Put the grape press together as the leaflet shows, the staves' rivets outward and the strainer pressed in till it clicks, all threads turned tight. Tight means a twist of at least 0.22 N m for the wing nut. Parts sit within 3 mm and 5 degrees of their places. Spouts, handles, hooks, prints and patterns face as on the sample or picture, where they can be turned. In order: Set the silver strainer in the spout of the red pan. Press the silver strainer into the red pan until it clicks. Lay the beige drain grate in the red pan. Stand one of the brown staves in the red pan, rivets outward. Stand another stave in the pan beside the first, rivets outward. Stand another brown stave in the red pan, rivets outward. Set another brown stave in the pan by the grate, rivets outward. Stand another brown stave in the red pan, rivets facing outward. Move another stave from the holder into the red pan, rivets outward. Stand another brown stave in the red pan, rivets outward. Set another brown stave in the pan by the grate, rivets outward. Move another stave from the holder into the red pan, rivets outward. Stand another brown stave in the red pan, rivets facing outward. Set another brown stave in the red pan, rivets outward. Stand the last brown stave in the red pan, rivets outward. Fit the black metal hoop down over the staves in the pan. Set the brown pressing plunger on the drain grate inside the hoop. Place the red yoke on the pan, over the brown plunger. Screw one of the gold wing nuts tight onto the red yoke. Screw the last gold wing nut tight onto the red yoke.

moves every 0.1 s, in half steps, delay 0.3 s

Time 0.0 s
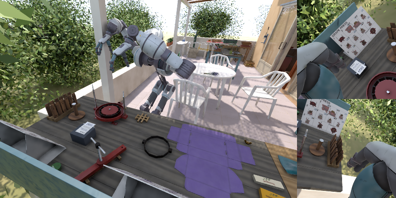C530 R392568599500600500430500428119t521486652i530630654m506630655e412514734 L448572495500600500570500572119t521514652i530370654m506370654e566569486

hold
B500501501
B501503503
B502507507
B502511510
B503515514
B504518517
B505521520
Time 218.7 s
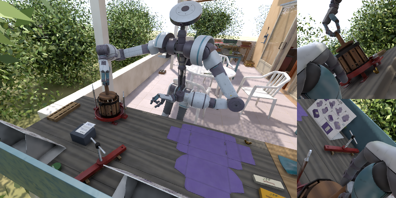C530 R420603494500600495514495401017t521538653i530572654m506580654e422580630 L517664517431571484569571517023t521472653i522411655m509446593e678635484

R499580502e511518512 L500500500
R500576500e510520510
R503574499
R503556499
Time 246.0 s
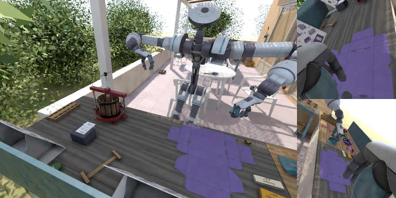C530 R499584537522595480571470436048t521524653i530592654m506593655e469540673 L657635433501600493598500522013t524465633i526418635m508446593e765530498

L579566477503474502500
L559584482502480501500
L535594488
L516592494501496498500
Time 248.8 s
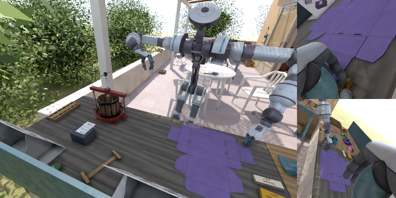C530 R499584537522596480571470436048t521524653i530592654m506593655e469540673 L685683424500600500582500557003t524459633i527426635m508446593e761543488

Lt501494498i501506498m500500496
Lm500500496
Lm500500496
Rt500496501i499505502m500495497 Lt500493498i501506497m501500496
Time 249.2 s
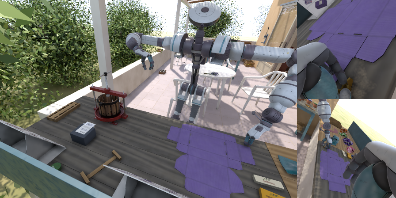C530 R499584537522596480571470436048t521524653i530592654m506593655e469540673 L685684425500600500582500557002t524459632i527427635m508446589e761543488

Rt500485502i496518503m500479485
Rt501472501i494529501m501464461 Lm500500496
Rt501471499i493528497m502469450
Rt501477496i495519495m502484456
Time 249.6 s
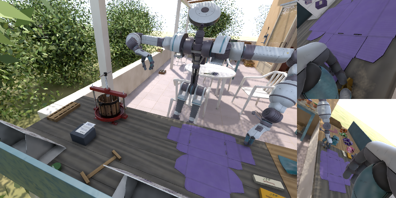C530 R499584537522596480571470436048t521524653i530592654m506592655e469540673 L685683425500600500582500557002t525459633i527427635m508446585e761543488

Rt500488497m501497481 Li501507497m500499498
Rm501498492
Rm500500496
hold
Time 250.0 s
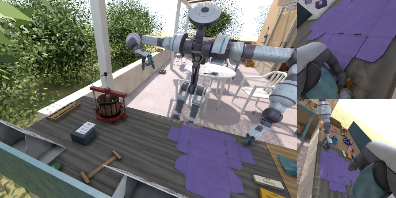C530 R499584537522596480571470436077t522492653i523623655m508555603e469540673 L685683425500600500582500557002t524458633i527427635m509446580e761543488

hold
hold
R500482500t500501500i499499500 L500482500
R498462499t500504501i499496500 L500458500
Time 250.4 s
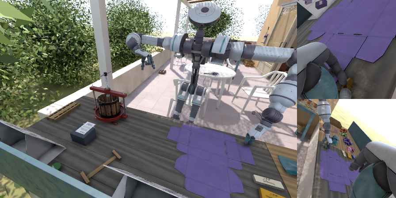C530 R499584537522596480571470436082t521487652i522624655m508554594e469540673 L685683425500600500582500557002t524458633i527427635m509445579e761543488

R493454500500502500500t500507501i500493500 L494426501
R483466500500506500500t500509501i500493499 L485406504
R467496502502510501500t500511500 L467400509500502500500e512450532
R452526499503518502500t500511500i500494499 L444408515e505462521
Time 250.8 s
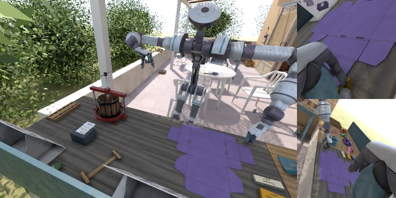C530 R499579537522596480570470436077t521489652i521618656m508555593e469540673 L685678424500600500582500557002t524458633i527427636m509445579e761540489

R439552497503526502500t500511500i500493500 L416428520500504500500e501488506
R430564495502534504500t500511500i500490500 L395444522500504500500
R425574497504538505500t500511500i500489500 L385460525502506501500
R425574497507540505500t500511500i500489500 L381466527502506501500
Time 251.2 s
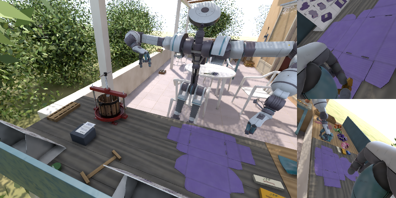C530 R491580537519596480564472428060t522502653i521611655m508555593e470538674 L676658427500600499583500556002t524458633i527427636m509445579e764530495

R425574497505540503500t500511500i500489500 L381468527500506500500
R422574497505540503500t500510500i501489500 L379468528499508502500
R422574497507540505500t500509500i501489500 L380468529501508503500
R425574497507540505500t500509500i501494500 L380468529502508501500
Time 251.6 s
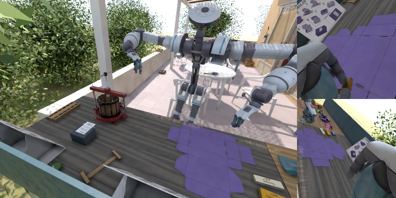C530 R476595536512597480543476413040t521515653i521598655m508555593e473531677 L653649432500600500585500552002t524458633i527427636m509445579e762535491

R427570496505536503500t500509500i501494500 L381468527500508500500
R432564497503530502500t500500499 L381468527499506502500
R445552499501518503500t501506499i501489498m500500497 L380468529499506502500
R462536498501508503500t500501500i500499500m501500500 L380466529500508500500e421556424
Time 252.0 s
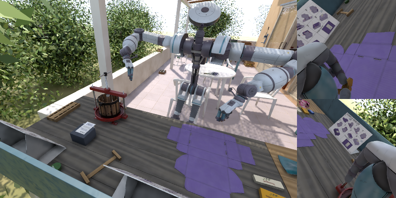C530 R459610535505598482517481403024t521526653i523587655m508555593e472531676 L628642438500600500588500547002t524458633i527427636m509445579e755545480

R481518499501504503500t500503500m500500501 L382468530500508500500e414550424
Rt500499501i500503501 L381468527499508502500
Rt501507499i501493498m500500498 L383468529499508502500t502494498
Rt500500501i500501500m500500499 L382468530500506500500
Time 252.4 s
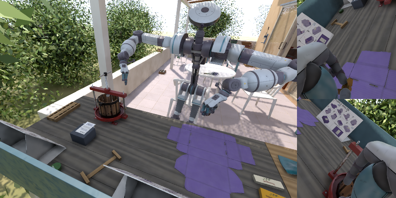C530 R449619535502598483507483402015t522531653i524579654m508555591e470536674 L606636443500600500590500543002t524458633i527427636m509445579e742558464

R500502500t500501500i499502500m500499500 L382466530500506500500
Rm500500501 L380468529500508500500e374528442
Rm500500501 L380468529499508502500e373520448
L381466527499508502500e370516456
